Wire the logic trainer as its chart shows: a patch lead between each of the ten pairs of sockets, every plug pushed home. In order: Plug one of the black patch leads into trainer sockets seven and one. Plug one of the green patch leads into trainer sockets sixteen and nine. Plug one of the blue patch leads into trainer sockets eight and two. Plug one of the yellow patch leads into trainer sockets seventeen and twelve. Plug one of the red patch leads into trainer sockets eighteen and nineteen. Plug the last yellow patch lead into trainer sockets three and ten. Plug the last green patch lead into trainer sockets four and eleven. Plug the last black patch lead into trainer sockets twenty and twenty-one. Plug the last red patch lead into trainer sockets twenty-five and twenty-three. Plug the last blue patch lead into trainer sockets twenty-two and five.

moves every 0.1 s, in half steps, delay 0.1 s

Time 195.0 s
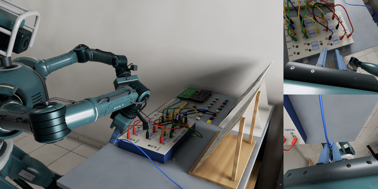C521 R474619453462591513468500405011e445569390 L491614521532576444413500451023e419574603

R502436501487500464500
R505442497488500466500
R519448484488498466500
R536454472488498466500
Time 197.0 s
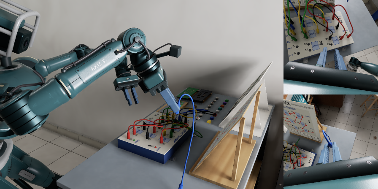C521 R524570414555583499497500400011e434560384 L491614521532576444413500451023e419574603

R496418507498490499500
R496408514500488500500e509446544
R494402523500488500500
R490404532501488498500
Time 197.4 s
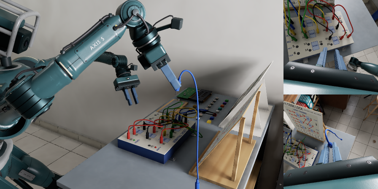C521 R523553415555583504506500400011e436551391 L491614521532576444413500451023e419574603

R489416543501488498500
R487432548498490499500
R485458558498490499500
R485480566500488500500
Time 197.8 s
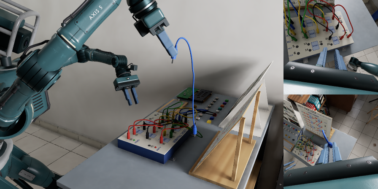C521 R521534424555583508515500401011e438540404 L491614521532576444413500451023e419574603

R482494576502488501500
R480498586500488500500e499490512
R478500591500488500500e498488516
R478498593500488500500
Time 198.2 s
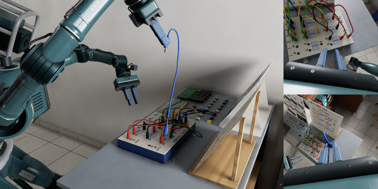C521 R517531441554583513524500403011e439538408 L491614521532576444413500451023e419574603

R477500595500488500500
R477500595502488501500
R478500593502488501500
R477500595500488500500e504486542
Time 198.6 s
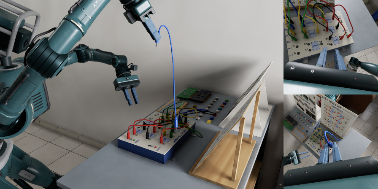C521 R511531462552583518532500405011e440536415 L491614521532576444413500451023e419574603

R477500595500488500500e501486546
R478498593501488498500e502488548
R479498590500488500500e502490550
R480500584500488500500
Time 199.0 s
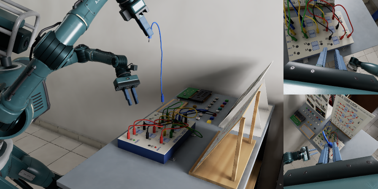C521 R506531483551583522541500409011e441533425 L491614521532576444413500451023e419574603

R482506578502490501500
R484514568502492501500
R486528561500494500500
R488544553501496498500
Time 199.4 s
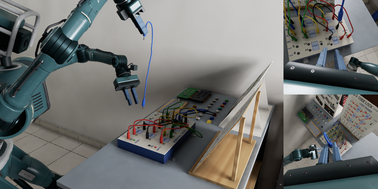C521 R502533500549583526547500412011e442532435 L491614521532576444413500451023e419574603

R491556543e512512493
R491558533e511512490
R493560525e513516489
R495560517e514516487
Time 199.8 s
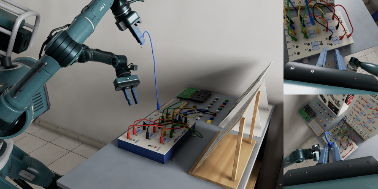C521 R499544510549583527549500413011e445535435 L491614521532576444413500451023e419574603

R498554508e512516485
R499548504e510514484
R500540500
R500530500
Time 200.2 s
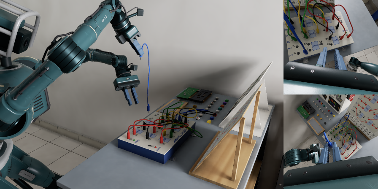C521 R499557512549583527549500413011e447538431 L491614521532576444413500451023e419574603

R500518500
R500510500
hold
hold
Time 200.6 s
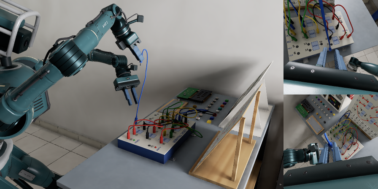C521 R499561512549583527549500413011e449540430 L491614521532576444413500451023e419574603

hold
hold
hold
R500500500
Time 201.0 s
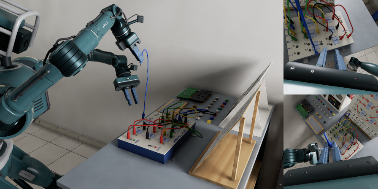C521 R499562512549583527549500413011e449540430 L491614521532576444413500451023e419574603

hold
hold
hold
hold
